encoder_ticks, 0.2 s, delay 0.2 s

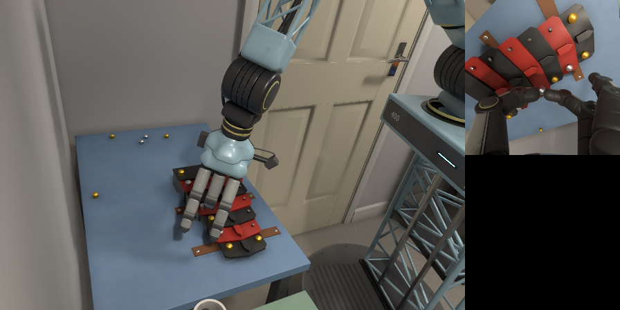R joints 5 38 19 119 -47 22 -19, 658 98 70, 16 -5 -99, 31 95 1, 6, tips 0 -17 158, 30 95 176, 0 12 160, -30 104 172. Torso joints 525. Camera 743 665 555, -17 -83 -54, -99 13 11
2102,2478,2270,3400,1519,2302,1835,6,0,-17,158,30,95,176,0,12,160,-30,104,172,525

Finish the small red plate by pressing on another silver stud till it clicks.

1954,2435,2177,3491,1532,2265,2103,0,0,-9,153,30,94,176,0,1,154,-30,101,174,524
